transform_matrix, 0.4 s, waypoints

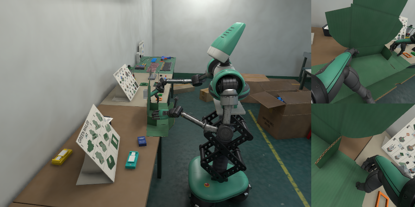R 581 -242 19, -11 -1 -99, 99 10 -11, 49, tips 15 15 124, 22 78 125, 4 80 125, -13 79 122, -27 80 109. L 454 81 69, 2 -74 -67, -100 1 -4, 96, tips 15 36 106, 21 -129 107, 4 -130 108, -12 -131 105, -32 -127 81. Base. Camera 319 1517 824, 13 -90 -41, -99 -14 0
right matrix: -0.105 0.988 -0.110 0.581 0.994 0.105 -0.010 -0.242 0.002 -0.110 -0.994 0.019; gripper: 0.049; thumb: 0.015 0.015 0.124; index: 0.022 0.078 0.125; middle: 0.004 0.080 0.125; ring: -0.013 0.079 0.122; little: -0.027 0.080 0.109
left matrix: -0.038 -0.999 0.017 0.454 -0.671 0.013 -0.741 0.081 0.740 -0.040 -0.671 0.069; gripper: 0.096; thumb: 0.015 0.036 0.106; index: 0.021 -0.129 0.107; middle: 0.004 -0.130 0.108; ring: -0.012 -0.131 0.105; little: -0.032 -0.127 0.081
base: 0.000 0.000 0.000

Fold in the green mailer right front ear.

right matrix: -0.062 0.991 -0.118 0.566 0.998 0.062 -0.008 -0.243 -0.001 -0.118 -0.993 0.016; gripper: 0.047; index: 0.021 0.077 0.126; middle: 0.004 0.077 0.125
left matrix: -0.025 -1.000 0.006 0.454 -0.665 0.012 -0.747 0.080 0.746 -0.023 -0.665 0.066; index: 0.022 -0.129 0.107; ring: -0.017 -0.131 0.105; little: -0.032 -0.127 0.079
